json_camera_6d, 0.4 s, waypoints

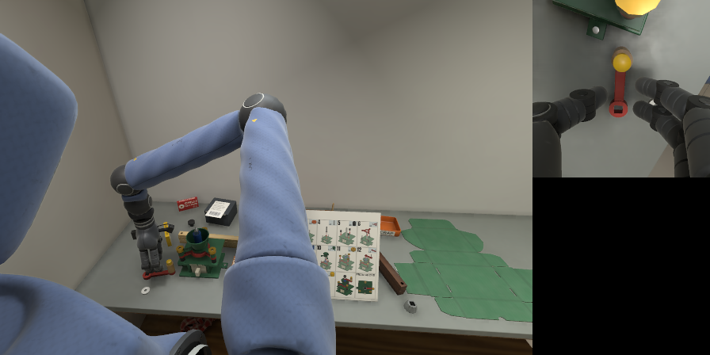R -398 306 909, 0 86 50, 19 49 -85, 30, tips 0 -27 176, 15 25 178, -15 25 178. Base. Camera 798, -1 -86 -51
{"arm": {"position": [-0.398, 0.306, 0.909], "rotation": [0.983, -0.095, 0.160, 0.186, 0.495, -0.849], "gripper": 0.030, "thumb": [0.000, -0.027, 0.176], "index": [0.015, 0.025, 0.178], "middle": [-0.015, 0.025, 0.178]}, "base": [0.000, 0.000, 0.000]}

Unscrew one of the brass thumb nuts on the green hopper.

{"arm": {"position": [-0.342, 0.216, 0.866], "rotation": [0.999, -0.019, 0.037, 0.041, 0.514, -0.857], "gripper": 0.029, "thumb": [0.000, -0.027, 0.176], "index": [0.015, 0.025, 0.178], "middle": [-0.015, 0.025, 0.178]}, "base": [0.000, 0.000, 0.000]}
